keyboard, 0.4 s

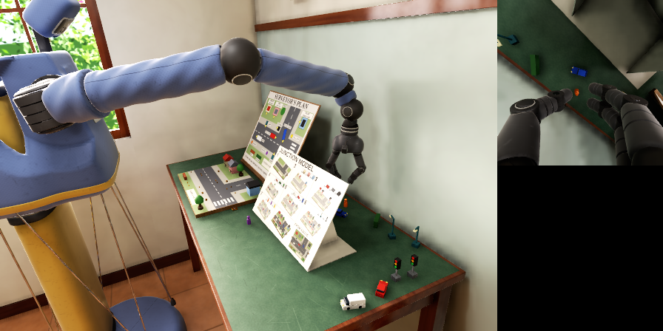R 315 545 1072, -7 100 1, -87 -7 48, 27, tips 0 -25 176, 15 24 178, -15 24 179. Base. Camera 702, -4 39 92, 100 10 0

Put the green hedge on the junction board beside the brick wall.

> d62 f51 s65 i2 e1 l4
